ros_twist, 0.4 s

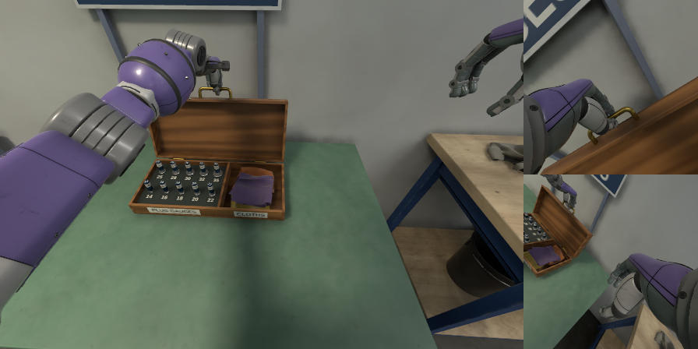R 450 -326 410, 0 1 -100, 95 32 1, 46, tips 15 16 124, 21 78 125, 4 78 125, -12 77 122. L 770 178 270, 30 0 -96, -96 0 -30, 0, tips 15 -39 124, 20 -53 124, 4 -52 125, -13 -56 121. Base. Head 3 46. Camera 105 4 570, 70 3 -72, 5 -100 0

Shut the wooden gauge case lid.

right_twist: {linear: {x: 0.000, y: 0.000, z: 0.000}, angular: {x: 0.00, y: 0.00, z: 0.00}}
right_gripper: {position: 0.047}
right_thumb: {thumb_x: 0.000, thumb_y: 0.000, thumb_z: 0.000}
right_index: {index_x: 0.000, index_y: 0.000, index_z: 0.000}
right_middle: {middle_x: 0.000, middle_y: 0.000, middle_z: 0.000}
right_ring: {ring_x: 0.000, ring_y: 0.000, ring_z: 0.000}
left_twist: {linear: {x: -0.032, y: 0.002, z: 0.013}, angular: {x: -0.01, y: -0.05, z: 0.01}}
left_gripper: {position: 0.000}
left_thumb: {thumb_x: 0.000, thumb_y: 0.000, thumb_z: 0.000}
left_index: {index_x: 0.000, index_y: 0.000, index_z: 0.000}
left_middle: {middle_x: 0.000, middle_y: 0.000, middle_z: 0.000}
left_ring: {ring_x: 0.000, ring_y: 0.000, ring_z: 0.000}
cmd_vel: {linear: {x: 0.000, y: 0.000}, angular: {z: 0.000}}
head: {pan: 0.00, tilt: 0.00}
